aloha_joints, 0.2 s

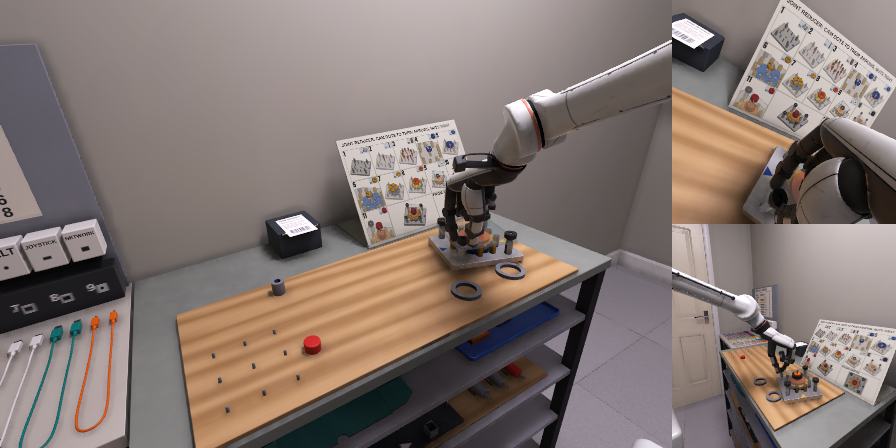R joints 27 -4 118 -11 34 -4, 551 -227 888, 0 1 -100, 87 -49 0, 3, tips 9 49 177, 33 83 178, 9 63 99, -14 58 88, -31 57 80. Torso joints 332. Base. Camera 187 414 1257, 71 -56 -42, -65 -76 -8
[0.466, -0.071, 2.053, -0.191, 0.597, -0.073, 0.02, 0.009, 0.049, 0.177, 0.033, 0.083, 0.178, 0.009, 0.063, 0.099, -0.014, 0.058, 0.088, -0.031, 0.057, 0.080, 0.332, 0.000, 0.000, 0.000]

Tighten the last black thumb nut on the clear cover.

[0.465, -0.070, 2.052, -0.193, 0.599, -0.071, 0.00, 0.022, 0.055, 0.174, 0.025, 0.079, 0.175, 0.009, 0.063, 0.099, -0.014, 0.058, 0.088, -0.030, 0.057, 0.080, 0.332, 0.000, 0.000, 0.000]
